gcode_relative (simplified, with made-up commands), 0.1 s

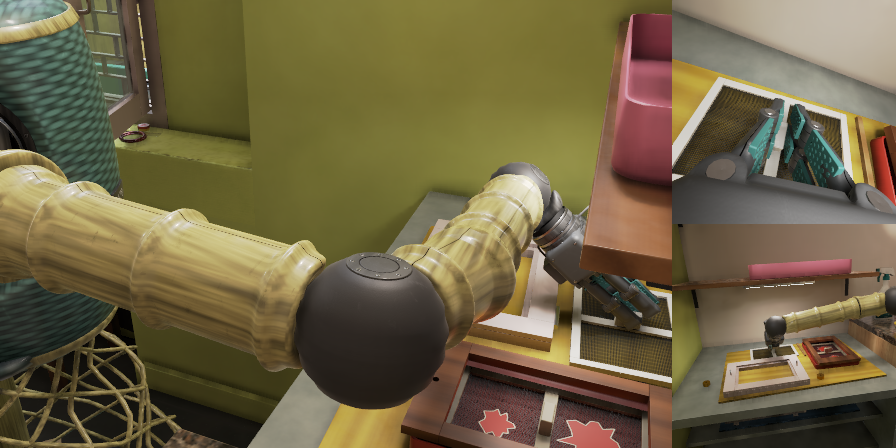R 930 -168 50, 71 -32 -63, -40 -92 1, 12. Camera 456 -902 564, 7 89 -45, 100 -7 0

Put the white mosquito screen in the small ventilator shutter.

G91 G1 X0.2 Y-0.2 Z7.1 A0.0 B0.0 C0.0 S0.1
